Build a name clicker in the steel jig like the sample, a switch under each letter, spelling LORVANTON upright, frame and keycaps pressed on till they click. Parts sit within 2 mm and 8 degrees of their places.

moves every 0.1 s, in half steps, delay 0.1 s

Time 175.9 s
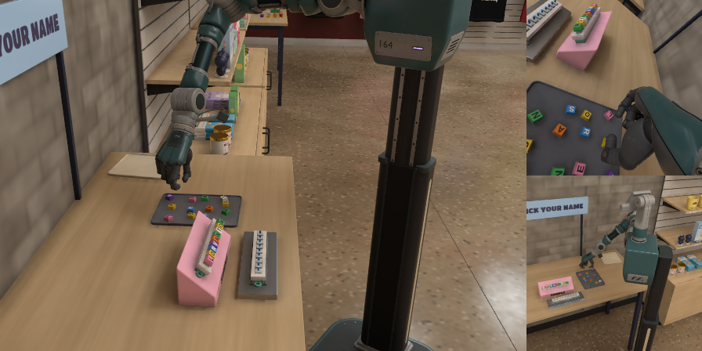C525 R449653564501600500474500403017t517525607i517569607m507543574r490540566l479539560e475547642

R478500503500486502500
R480502505500484500500
R478500505498484500500
R476500507498486500500
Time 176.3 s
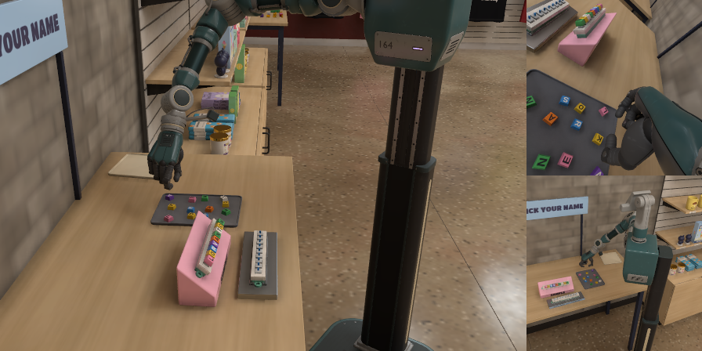C525 R443654566500600500484500401017t517525607i517569607m507543574r490540566l479539560e475548641

R472502507500484500500
R464508508500480502500
R466512508500482502500
R482510505500490500500
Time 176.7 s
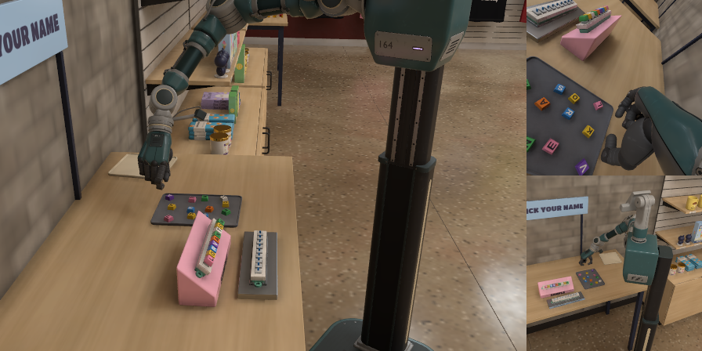C525 R437655567500600499496499400017t517525607i517569607m507543574r490540566l479539560e476554640

R496502502500496500500
hold
hold
hold
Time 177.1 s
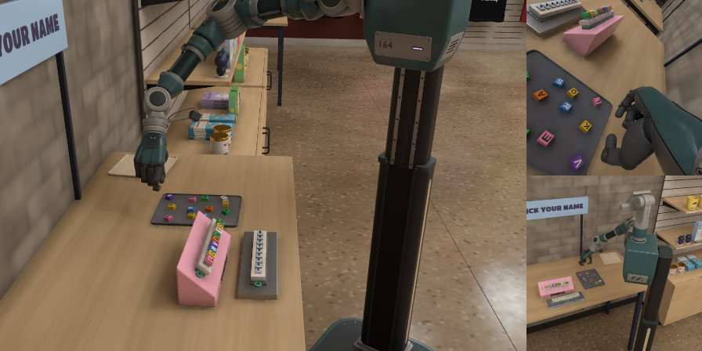C525 R435656568500600499499499400017t517525607i517569607m507543574r490540566l479539560e476557639

hold
R514490505500482500500t501504500i501496501
R528482507500460500500t500503499i500498499
R543484512500438500500t501510497i501491497m500500498r500500498l500501498
R551492515500424500500t500502500i500498500m500500501r500500501l501500500
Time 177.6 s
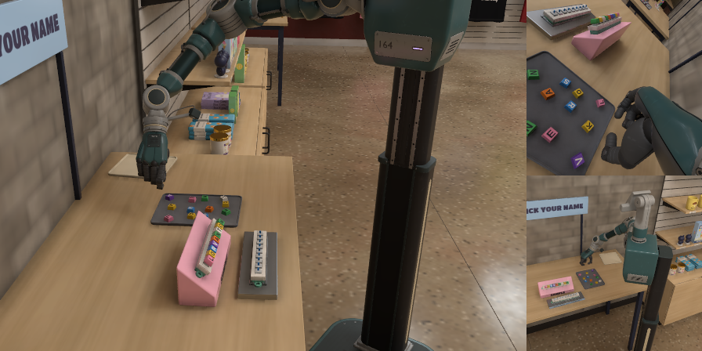C525 R437655569500600499512499401013t517527606i518567608m507543574r490540566l479539560e476557640

R557502517502418500500t500504498i501494498m500500499r500500499l501500499
R555504517502416500500t500496502i500502502m500500501r500500501l500500501
R557508517502414500500t500498501
R555510517500414498500i499503502l500500501
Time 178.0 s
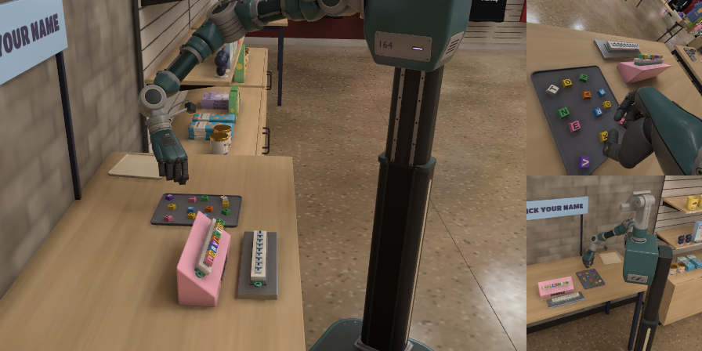C525 R447655572499600500561500421006t517531605i518562606m507543573r490540565l479539559e476560638

R557512517500414498500
R557514519502414498500
R557516519502416500500
R557518517502416500500
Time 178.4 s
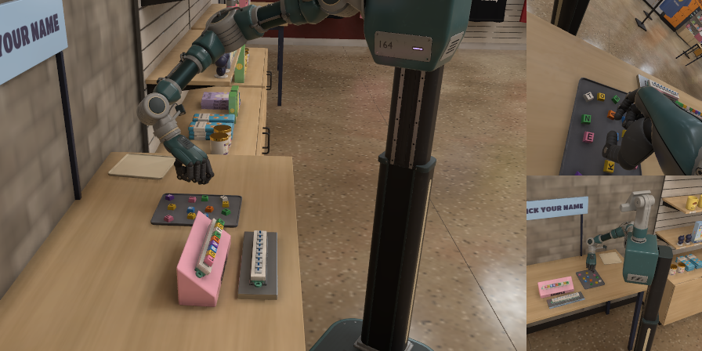C525 R458657575500600499595500468010t517529606i517565608m507543574r490540566l479539560e476566634

R557520517500416500500
R555522517500416500500e499518478
R551524517500422500500e499516480
R545524512502430500500
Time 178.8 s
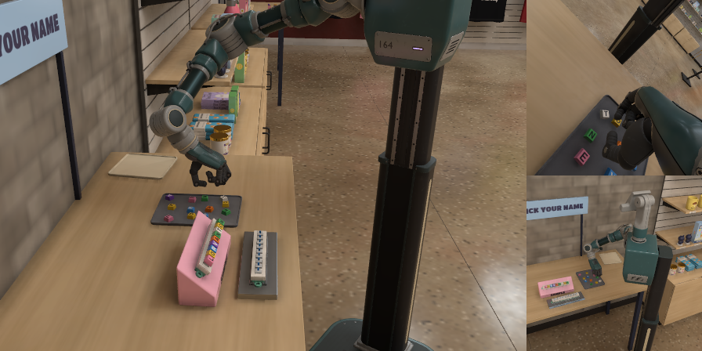C525 R468661578500600499597500526010t517529606i517565608m507543574r490540566l479539560e476570630

R537526512502446500500
R528524507500460500500
R516514505500480500500
R508504502
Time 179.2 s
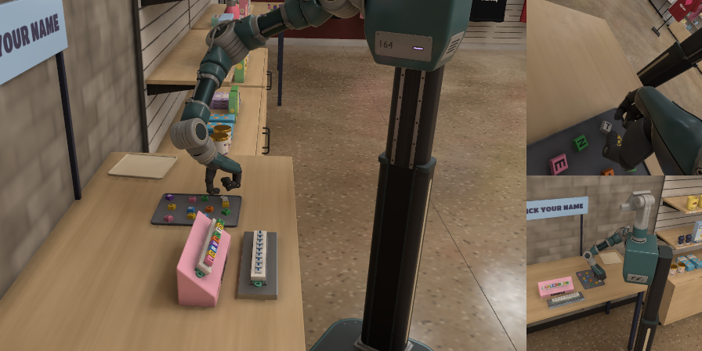C525 R476666581500600499579501562010t517529606i517565608m507543574r490540566l479539560e477574627

hold
R502500500500500500500
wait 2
R502512504
R500524506
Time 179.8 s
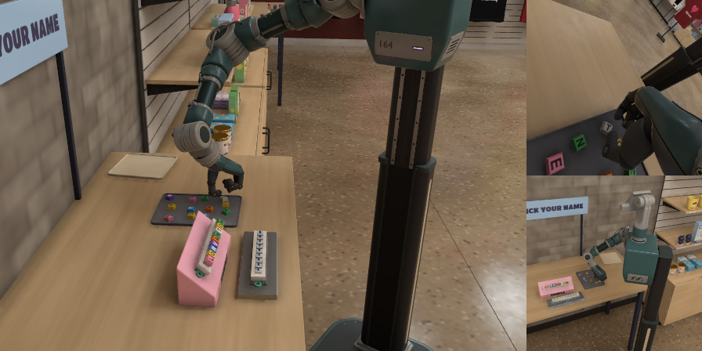C525 R476667581500600499577500564010t517529606i517565608m507543574r490540566l479539560e477574627

R500528506
R498520502
hold
hold
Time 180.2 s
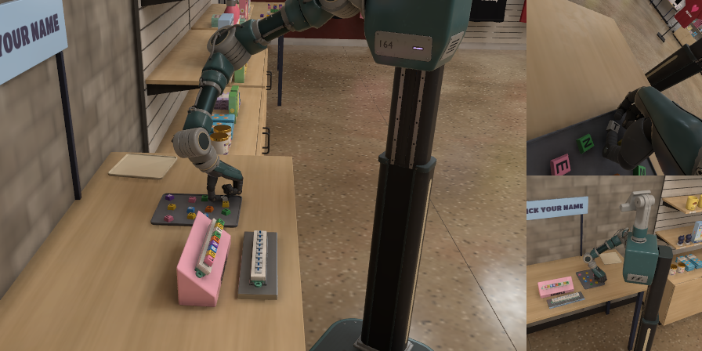C525 R476672582501600499577500564010t517529606i517565608m507543574r490540566l479539560e478577626

hold
hold
R502500500500502500500t500505500i501495500
hold
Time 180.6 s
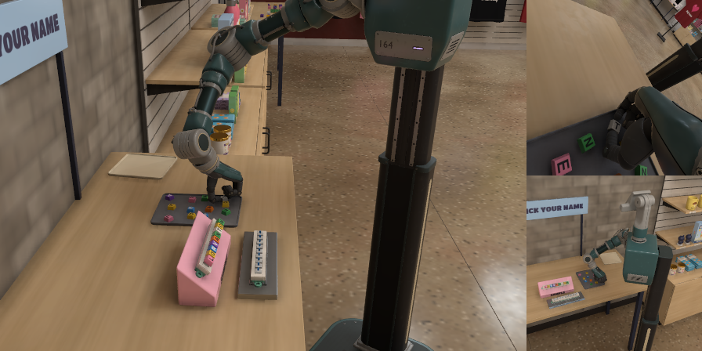C525 R476672581500600499577500564010t517529606i517565608m507543574r490540566l479539560e478577626

Ri501495500
Rt500498499i500499499
Rt501507496i501491495m500500499r500500499l500500499
Rt502515491i503484490m500500497r500500497l501500497
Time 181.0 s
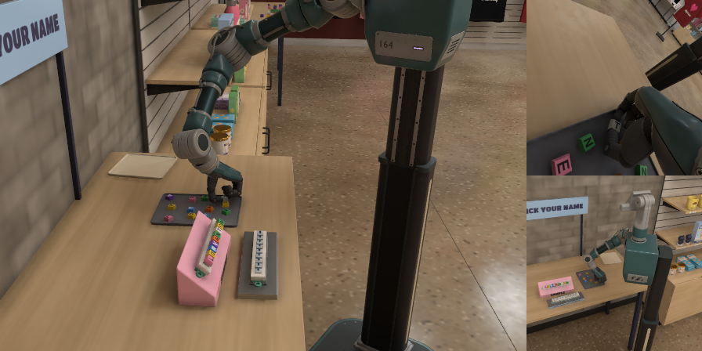C525 R476672581501600499577500563006t517532606i518561608m507543574r490540566l479539560e478577625

Rt503522488i505480487
Rm500500497r500500497l501500497
Rt502523486i504479486m500500497r500500497l501500497
R504496502m500500497
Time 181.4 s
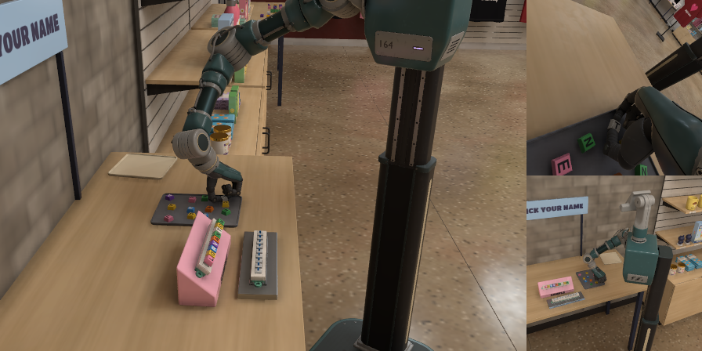C525 R475672581501600499577500563005t518532607i518561608m507543570r490540562l479539556e478577625

R504480502m500500497r500500497l500500498
R504464498500502500500
R509458488500518502500m500500497r500501497l500500498
R515464479500540502500
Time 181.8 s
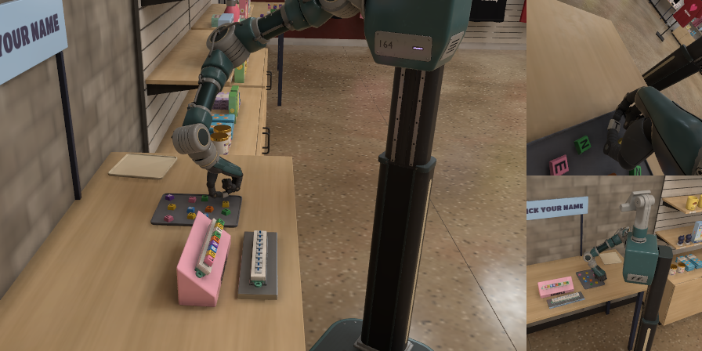C525 R476668581500600499578500563005t517533607i519561608m507544567r490540559l479539554e477575627

R521472471500562500500t503522486m500500497l500501498
R526476463500578500500m500501498r499501499
R528480459500586500500
R530484457500588500500
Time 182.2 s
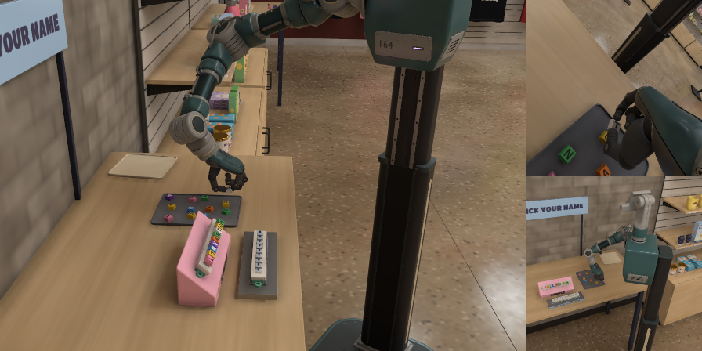C525 R480662575499600500597501523005t518533607i519561608m507544564r490541557l479540552e477572630

R528486457498588500500m500501499r500501499l500501499
R528486455498590500500
R526486455498590502500
R528488455500588502500
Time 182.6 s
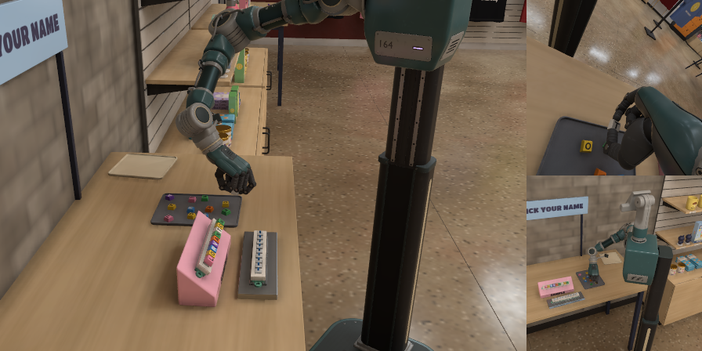C525 R485659566500600500593500463006t518533607i519561608m507545563r490542556l478541551e478567636

R528490455498588500500e497462518
R526492455498586500500
R522494463498574502500
R520496469500560502500
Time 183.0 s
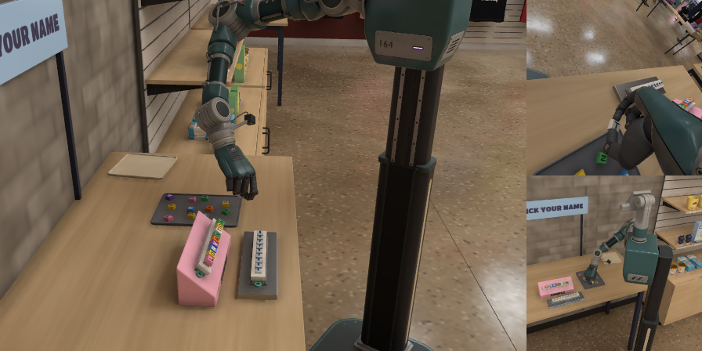C525 R489657558500600501556501417006t518533607i519561608m507545562r490542556l478541551e477560640

R519496473498550502500e506504506
R519494471498548500500e517524515
R523496471498550500500e535548528
R520496469500554500500e550570533
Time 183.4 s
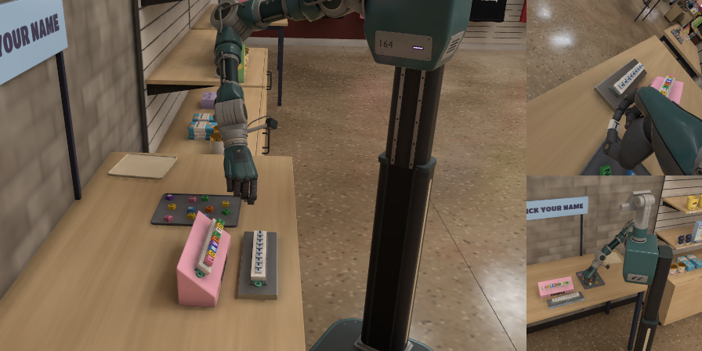C525 R492657552500600500524500403006t518533607i519561608m507545562r490542556l478541551e478561642

R520496467500558500500e571590532
R520496461500568502500e601622525
R522496453500580502500
R523496449500588502500
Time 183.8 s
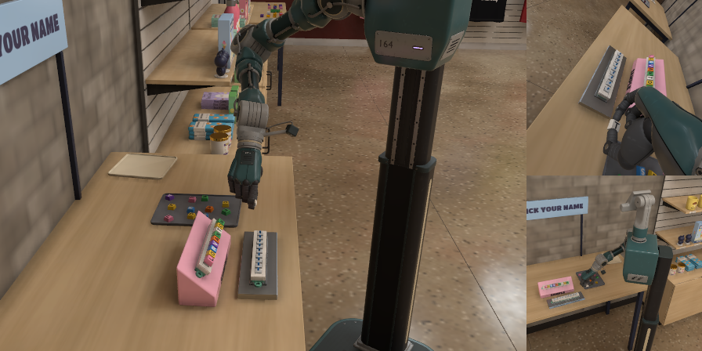C525 R496656545501600500482500402006t518533607i519561608m507545562r490542556l478541551e492579647

R523496445500590502500
R523498443500588502500
R521500441500588502500
R519502437502588502500e618582372
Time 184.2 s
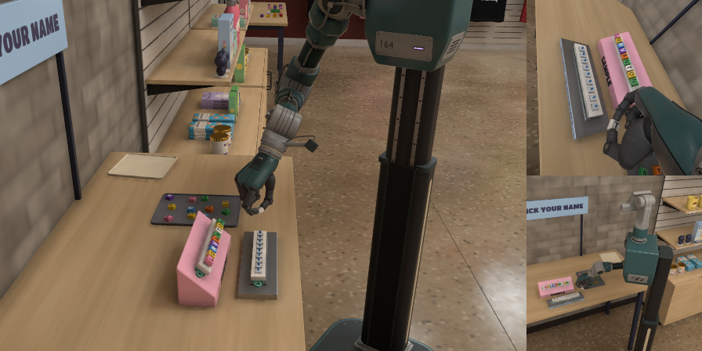C525 R499655535501600499428500430006t518533607i519561608m507545562r490542556l478541551e522608638

R517504435502586502500e581558362
R511508430502580502500e531536367
R505512432500570502500e492520379
R497514440500550502500e471506402
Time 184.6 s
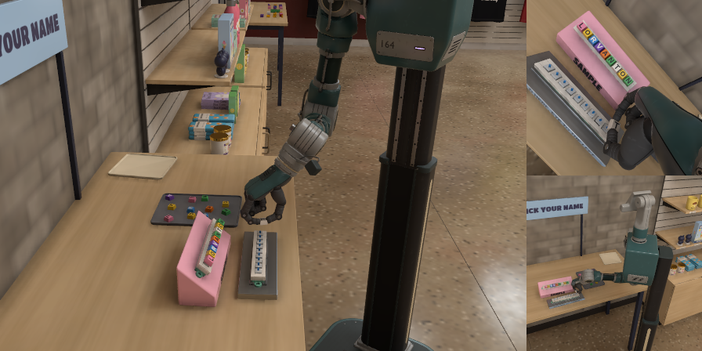C525 R502657523500600500402500481006t518533607i519561608m507545562r490542556l478541551e539620613

R492516454500530502500e469500430
R493510474502514500500e480498461
Re491500484
hold
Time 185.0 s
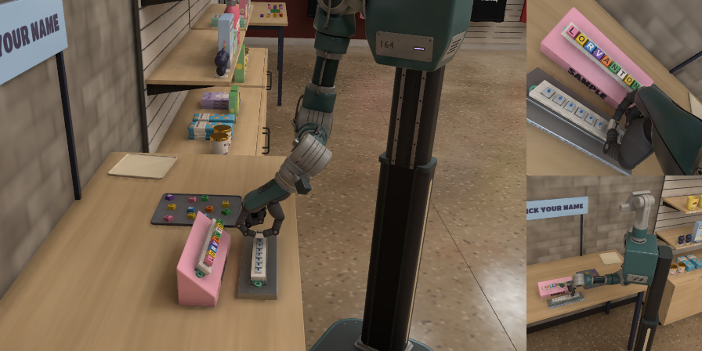C525 R500659515500600500400500501006t518533607i519561608m507545562r490542556l478541551e535621598

hold
hold
R504502500500502500500
R504506502
R504508502498502502500
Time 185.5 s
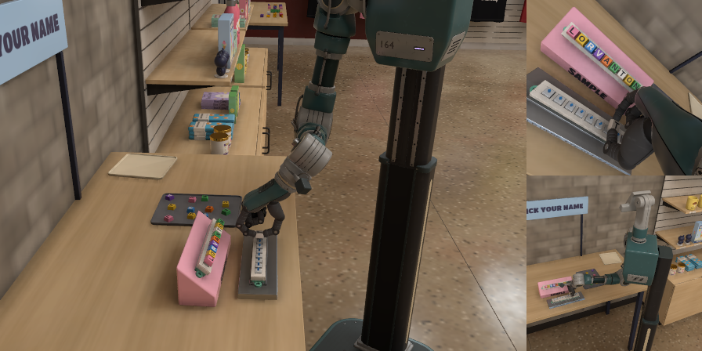C525 R500660515500600500400500501006t518533607i519561608m507545562r490542556l478541551e535621598

R502508502
R502510500e492498502
R502510500e484496501
R502510500e480496501
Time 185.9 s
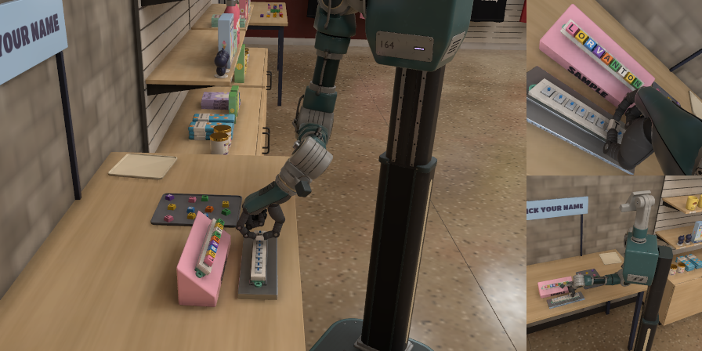C525 R500661515499600499400499502006t518533607i519561608m507545562r490542556l478541551e535621598

R502510502e482496501
R502510502e488498501
R504514502e496500500
hold
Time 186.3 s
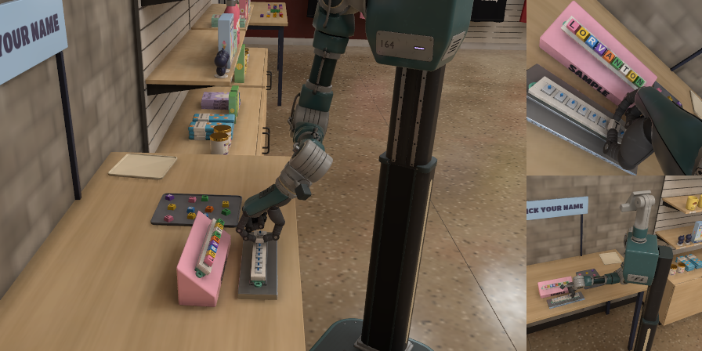C525 R500663515499600499400499502006t518533607i519561608m507545562r490542556l478541551e531620599

R504514502502500498500
hold
hold
hold
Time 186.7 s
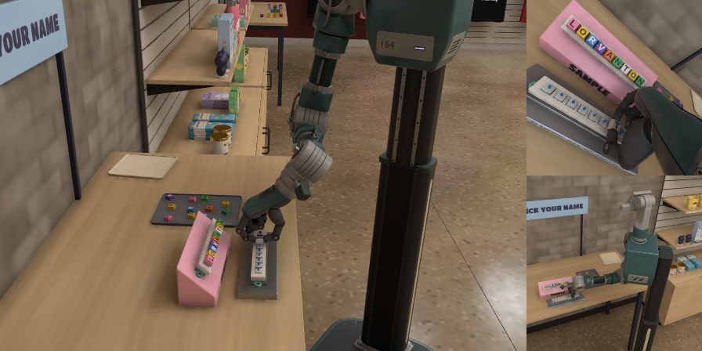C525 R500663515500600499400500502006t518532606i519561608m507545562r490542556l478541551e531621599

R502506500t501512494i501488494
R502502500t500500501i500499500
R502500502t500499500i500501500
R502498502t501498500i501502500
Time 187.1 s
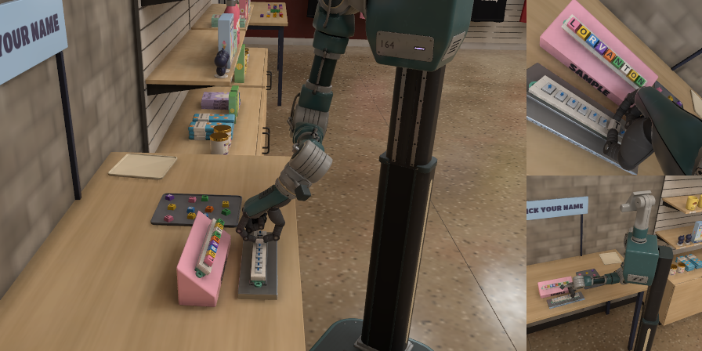C525 R500663515500600499400500502006t517532606i518561608m507545562r490542556l478541551e531621598

R504496500t500497500i500503500
R504490500t500497500i500503500
R504464500m500499502r500499502l500499501
R502442504m500498506r500499504l500499503
